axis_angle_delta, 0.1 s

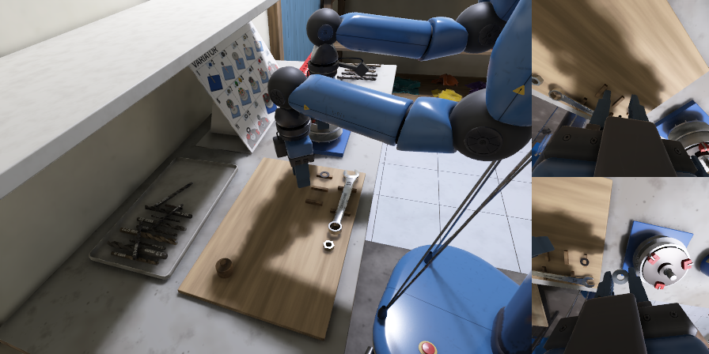R 482 9 118, 0 1 -100, 56 -83 0, 29. L 453 177 69, -4 -11 -99, 67 -74 6, 34. Base. Camera 164 693 544, 47 -62 -62, -84 -54 -9

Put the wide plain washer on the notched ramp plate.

right position: 2.0 -4.4 2.4; rotation: 0.00 0.01 -1.00 1.5; gripper: 2.0
left position: -1.2 -4.5 -1.0; rotation: 0.19 -0.16 -0.97 14.5
base: 0.0 0.0 0.0
